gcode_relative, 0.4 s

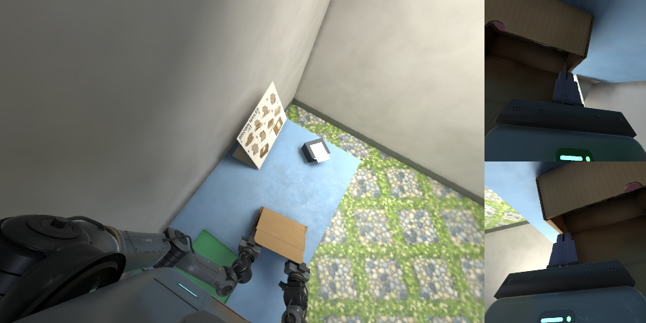R 267 -241 919, 76 7 -65, -1 100 9, 2. L 249 -25 919, 76 6 -65, -16 98 -9, 2. Base. Camera 209 28 1877, 32 18 -93, 49 -87 0

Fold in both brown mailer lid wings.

T1 G91 G1 X-1.5 Y0.4 Z-2.5 A-0.1 B-1.2 C0.1 S0.0
T2 G91 G1 X-0.7 Y-0.5 Z-2.0 A0.1 B-1.1 C-0.1 S0.2
